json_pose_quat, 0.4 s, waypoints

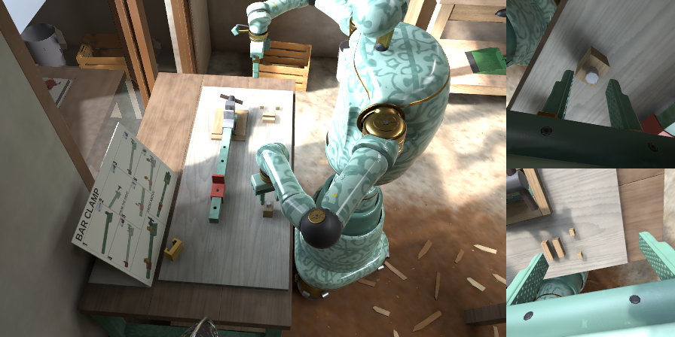R 420 -296 197, 1 0 -100, -1 -100 0, 110. L 340 253 101, 1 0 -100, 92 38 0, 40. Base. Camera 339 975 1171, 5 -62 -79, -100 -8 0
{"right": {"position": [0.420, -0.296, 0.197], "rotation": [0.000, -1.000, 0.004, -0.006], "gripper": 0.110}, "left": {"position": [0.340, 0.253, 0.101], "rotation": [0.003, 0.555, 0.832, 0.001], "gripper": 0.040}, "base": [0.000, 0.000, 0.000]}

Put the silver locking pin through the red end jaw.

{"right": {"rotation": [0.002, -1.000, 0.004, -0.007]}, "left": {"position": [0.342, 0.254, 0.075], "rotation": [0.000, 0.555, 0.832, -0.002]}, "base": [0.000, 0.001, 0.000]}
